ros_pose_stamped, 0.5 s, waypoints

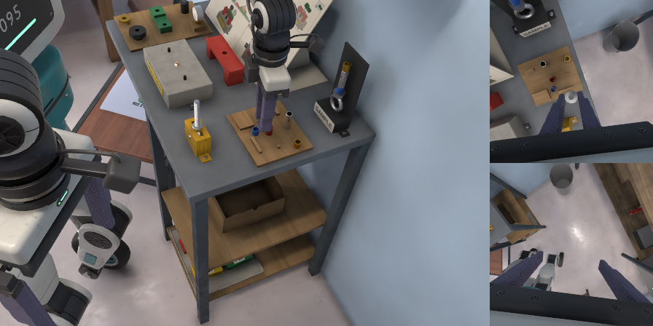R 376 -285 334, 0 0 -100, 0 -100 0, 128. L 494 228 115, 1 0 -100, 47 -88 1, 29. Base. Camera 599 -476 831, -12 62 -77, 96 26 6
right_pose: {position: {x: 0.3764, y: -0.2847, z: 0.3336}, orientation: {x: -1.000, y: 0.000, z: 0.000, w: 0.000}}
right_gripper: {position: 0.1280}
left_pose: {position: {x: 0.4936, y: 0.2282, z: 0.1149}, orientation: {x: 0.970, y: 0.243, z: 0.005, w: 0.003}}
left_gripper: {position: 0.0288}
base: {forward: 0.0000, left: 0.0000, turn_left: 0.000}

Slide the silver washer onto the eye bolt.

right_pose: {position: {x: 0.3763, y: -0.2847, z: 0.3337}, orientation: {x: -1.000, y: 0.000, z: 0.000, w: 0.000}}
left_pose: {position: {x: 0.3476, y: 0.2122, z: 0.1610}, orientation: {x: 0.968, y: 0.251, z: 0.001, w: 0.001}}
left_gripper: {position: 0.0237}
base: {forward: -0.0002, left: -0.0001, turn_left: 0.000}
